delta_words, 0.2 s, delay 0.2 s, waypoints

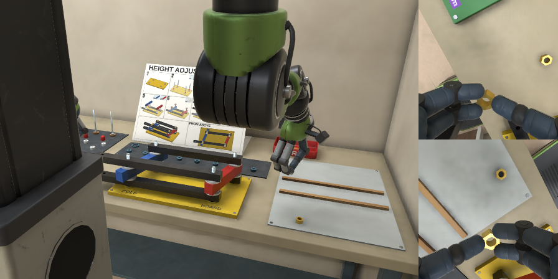R 208 395 773, -5 100 -5, -72 -7 -69, 8, tips 0 -12 128, 12 13 130, -12 12 130. L -399 399 900, -5 100 -5, 72 7 69, 7, tips 0 12 129, 12 -12 131, -12 -13 131. Base. Camera 496, 1 38 93, 100 -2 0

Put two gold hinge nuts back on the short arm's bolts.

R left 29 up 22 away 22 tipaway 0 close 8t500504498i500496498m500496498 L right 60 up 28 away 11 close 7t500496498i500503497m500505498 B500500500
